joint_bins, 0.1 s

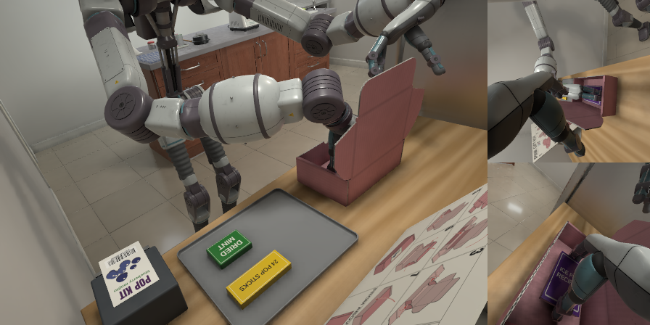R joints 66 19 -54 72 75 -69 -53, 775 29 908, 10 -1 -99, 6 100 -1, 119, tips 21 -16 151, 30 125 155, 6 125 154. L joints 66 25 -22 72 87 -98 -116, 818 172 1109, 48 -39 -78, 65 76 2, 119, tips 21 14 152, 30 -127 154, 6 -130 154. Torso joints 546. Base. Camera 1120 -558 1363, -68 49 -54, 65 75 -14

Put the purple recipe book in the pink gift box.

127 128 128 128 128 129 128 227 128 128 128 128 128 128 128 128 128 128 128 128 128 128 128 128 255 128 128 128 128 128 128 128 128 128 128 128 128 128
